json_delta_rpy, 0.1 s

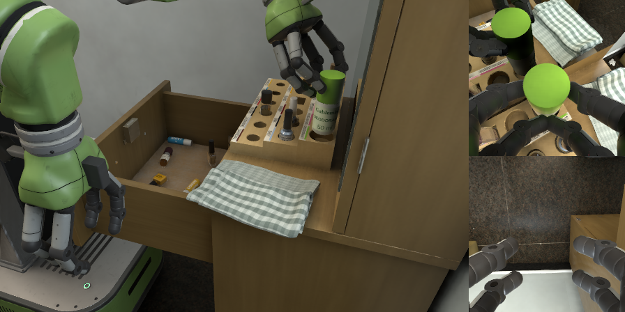R 451 -363 207, 0 0 -100, 0 100 0, 50, tips 18 -33 147, 18 33 147, -18 33 147, -18 -33 147. L 691 -45 318, 56 -32 -77, -50 -87 0, 31, tips 18 23 146, 18 -24 146, -18 -4 146, -18 6 146. Base. Camera 725 -613 564, -24 78 -57, 95 30 1

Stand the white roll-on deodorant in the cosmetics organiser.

{"left": {"position": {"x": 0.1, "y": 0.1, "z": -1.9}, "grip": 0.13}}
